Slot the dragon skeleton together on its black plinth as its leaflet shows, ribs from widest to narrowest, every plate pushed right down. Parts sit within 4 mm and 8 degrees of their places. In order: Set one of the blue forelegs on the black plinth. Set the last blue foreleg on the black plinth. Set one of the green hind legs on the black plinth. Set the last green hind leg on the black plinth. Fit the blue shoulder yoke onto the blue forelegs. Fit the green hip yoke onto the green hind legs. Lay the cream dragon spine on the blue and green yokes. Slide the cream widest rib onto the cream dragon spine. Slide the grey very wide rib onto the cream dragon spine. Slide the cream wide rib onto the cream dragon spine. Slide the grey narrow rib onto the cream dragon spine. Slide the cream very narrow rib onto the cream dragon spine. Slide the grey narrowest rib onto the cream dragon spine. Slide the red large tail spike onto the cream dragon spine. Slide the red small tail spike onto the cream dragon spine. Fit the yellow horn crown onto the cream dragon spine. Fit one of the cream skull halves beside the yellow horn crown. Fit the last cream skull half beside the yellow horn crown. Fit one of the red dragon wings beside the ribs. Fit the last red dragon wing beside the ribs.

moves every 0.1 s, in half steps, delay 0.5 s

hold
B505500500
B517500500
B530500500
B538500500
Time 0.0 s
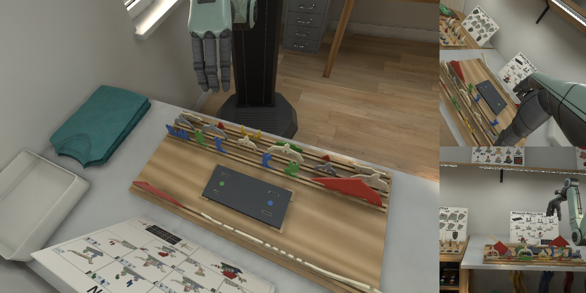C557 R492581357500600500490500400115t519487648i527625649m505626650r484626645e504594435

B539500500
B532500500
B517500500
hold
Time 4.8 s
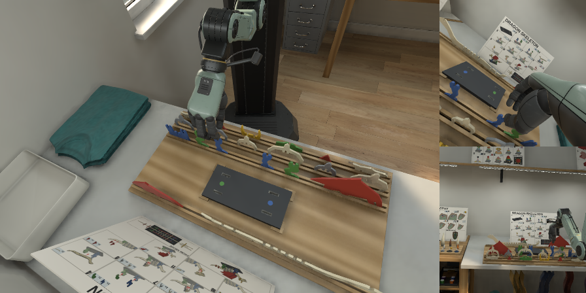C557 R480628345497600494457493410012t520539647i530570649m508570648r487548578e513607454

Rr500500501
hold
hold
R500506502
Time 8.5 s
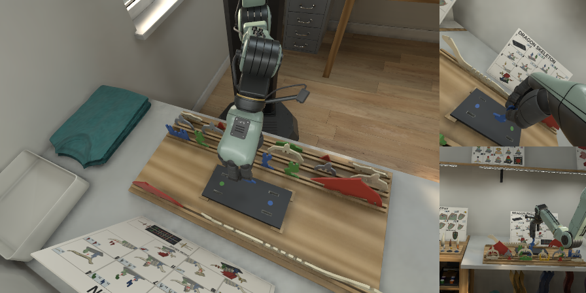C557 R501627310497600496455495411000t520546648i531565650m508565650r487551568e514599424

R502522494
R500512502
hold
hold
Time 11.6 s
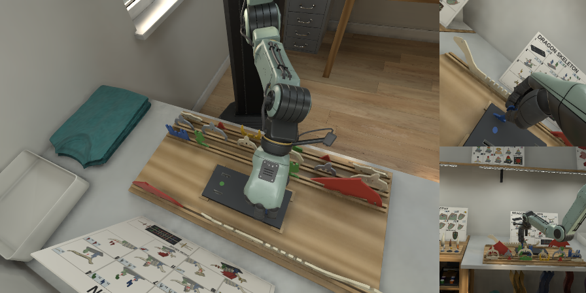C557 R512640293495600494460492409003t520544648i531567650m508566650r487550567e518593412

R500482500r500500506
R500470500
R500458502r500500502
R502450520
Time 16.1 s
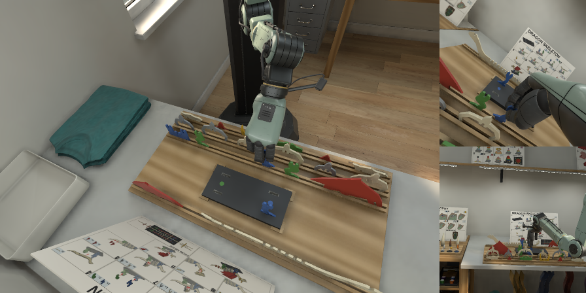C557 R515636328497600493457493410001t520545648i531564650m508565649r487549573e517605444

R505524456r500501498
R503524480
R502518496
R500512502
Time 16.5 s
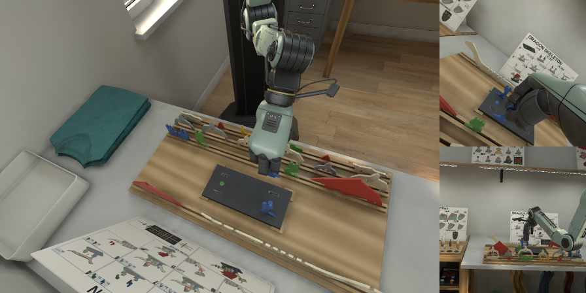C557 R516630314498600496456496410001t520545648i531564650m508565649r487550569e519601429

hold
R500500500
hold
hold
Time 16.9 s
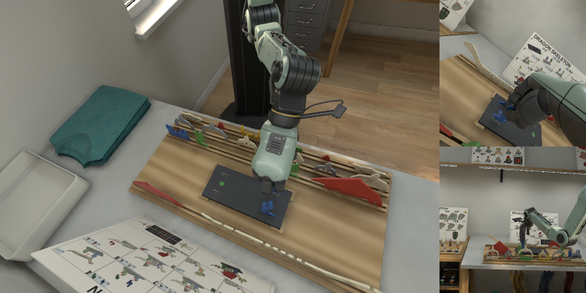C557 R518634306499600497456497410001t520545648i531564650m508565649r487551567e519597420

R500502502498502500500
R500504502494502502500
R502508502494502502500
R500510502
R500510502
R500510500
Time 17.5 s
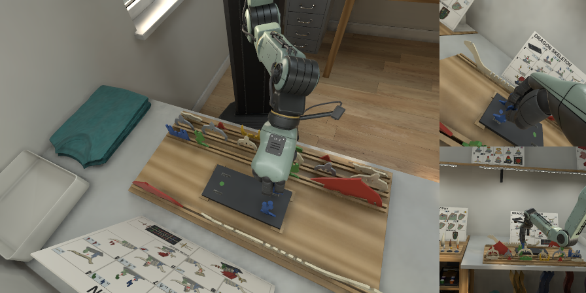C557 R518635306499600497456496410001t520545648i531564650m508565649r487551567e519598421

R500510500
R500512500
R500512500
R500510500
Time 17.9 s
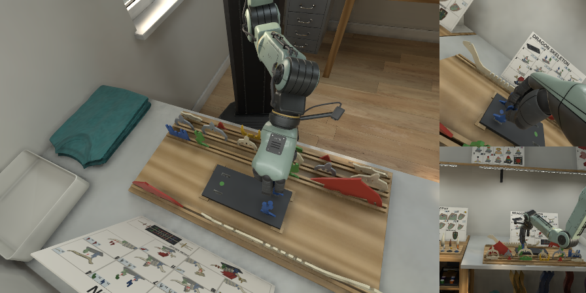C557 R518637306498600493455493411001t520545648i531564650m508565649r487551567e520599423

R500506500
hold
hold
hold
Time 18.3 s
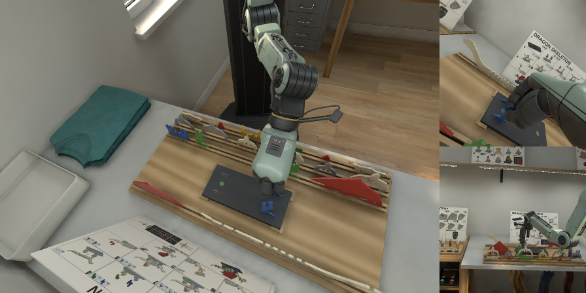C557 R518639306498600493455493411001t520545648i531564650m508565649r487551567e520599423

Rt501505499i500498499m499497499
R500500500t501500500i500499500m500499500
Rt500499500i500501500m500501500
hold
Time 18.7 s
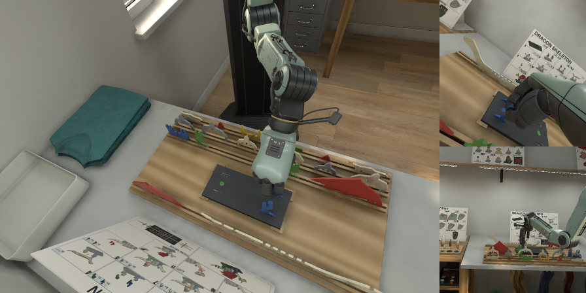C557 R518640306498600493455493411000t520545648i530564650m508565649r487551567e520599424

Rt500500499i500501500m500502500
Rt500499500i500502500m500502500
Rt500495500i500506500m500505500r500500501
Rt500494501i500508500m500506500r500498506
Rt500496500i500506500m500505500r500497509
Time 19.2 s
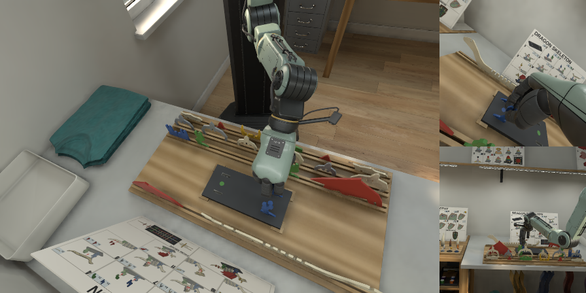C557 R518640306498600493455493411003t520543648i531565650m508565649r487551567e520599424

R500492500t500499500m500503500r500498509
R500482500t500501500r500499506
R500470500r500500504
R500460500
R511454511
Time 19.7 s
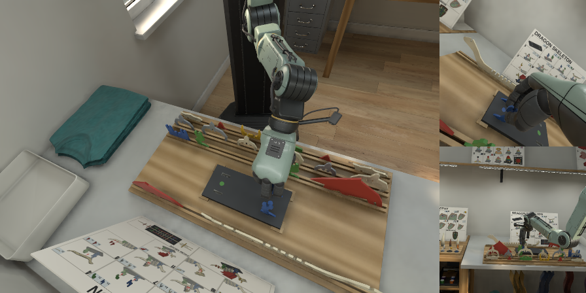C557 R518640306498600493455493411012t520539648i531571650m508570649r487551569e520599424

R528456528
R545470543502498502500
R556486554
R552504550
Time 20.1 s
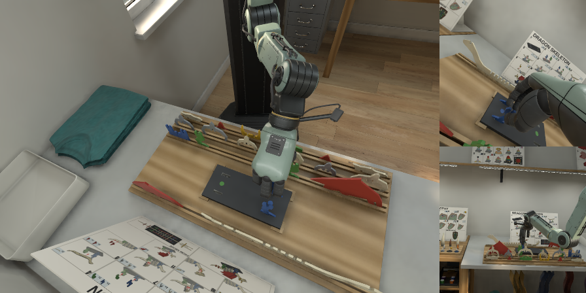C557 R518637306498600493455493411016t520538648i531573650m508573649r487548578e520599423

R539522539
R522528522
R508524507
R502514500
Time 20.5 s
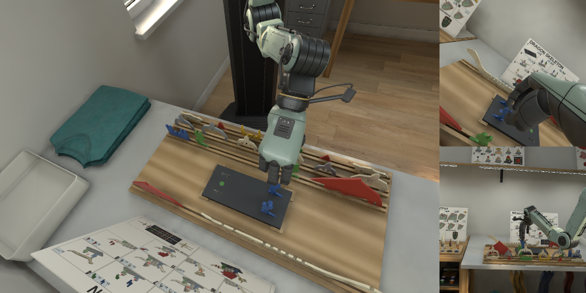C557 R523628312498600493456493411016t520539648i531573650m508573649r487548579e521600426

hold
hold
hold
R500506502
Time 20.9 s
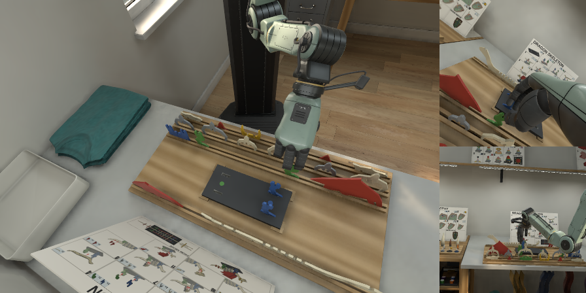C557 R532631320497600493456493411016t520539648i531573650m508573649r487548579e523602433

R500514502
R500524502500498502500
R500528500
R500528500
R500524500i500499500m500499500
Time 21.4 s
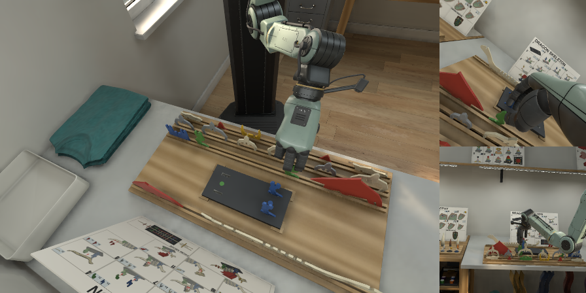C557 R532633320497600494456493411016t520539648i531573650m508573649r487548579e523602433

R500518500t500504500i500496500m500496500
R500510500
Ri500496500m500496500
Rt500503500i500495500m500496500
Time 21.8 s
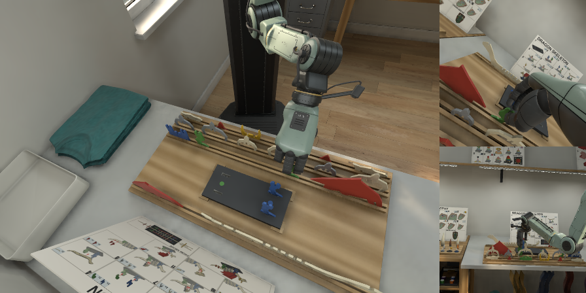C557 R532638321497600494457493410016t520539648i531573650m508573649r487548579e523603435

Rt500503500m500496500
Rt500503500i500495500m500496500
Rt500501500i500495500m500495500
Ri500499500m500499500
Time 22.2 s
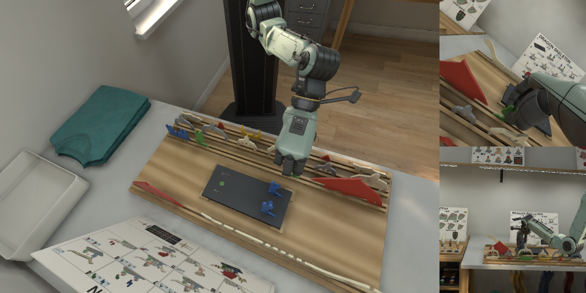C557 R532641321497600494457493410009t520542648i531570650m508570649r487548579e522603435

Rt500507498i499498499m499499499r500500499
Rt501513496i499497498m499497498r500500496
Rt501513495i499495497m499496497
R500492500t501512496i499493497m500494497r500500496
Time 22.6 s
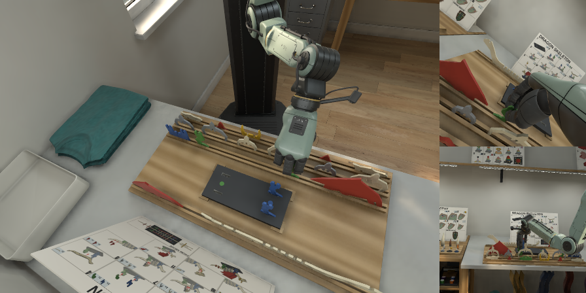C557 R532641321497600494457493410003t520544649i531565650m508566650r487548579e522603435

R498480500r500500497
R494464500r500500497
R486454497i498494498r500501497
R463452491
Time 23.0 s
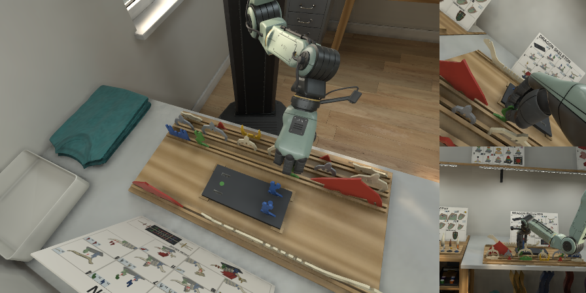C557 R532641321497600494457493410001t520545648i531565650m508565650r487548577e522603435

R435458485r500501497
R413468481502500498500
R405478481r500501497
R403486481502500500500
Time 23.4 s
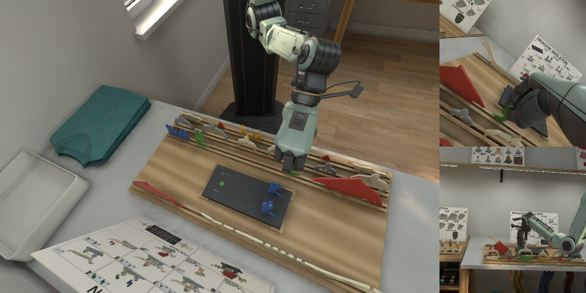C557 R531636321497600493457493410000t520545648i531564649m508565649r487549573e522603435

R403494481
R403502481502500500500r500501499
R405506479
R409512481
